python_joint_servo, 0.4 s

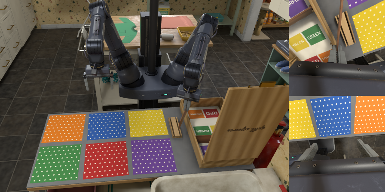R joints -12 5 -17 94 -19 80 -2, 398 -324 221, 0 0 -100, 0 -100 0, 110. L joints -20 33 -2 85 -19 69 -3, 500 108 135, 0 0 -100, -49 -87 0, 3. Torso joints 490. Base. Camera 1396 -219 946, -78 9 -62, 11 99 2
right.servo_j([-0.209, 0.088, -0.304, 1.640, -0.326, 1.394, -0.040])
right.gripper.move(0.110)
left.servo_j([-0.346, 0.585, -0.031, 1.476, -0.333, 1.211, -0.059])
left.gripper.move(0.003)
torso.move(0.490)
base.move(0.000, 0.000, 0.000)

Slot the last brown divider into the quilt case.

left.servo_j([-0.243, 0.533, 0.016, 1.514, -0.367, 1.210, -0.391])
left.gripper.move(0.000)
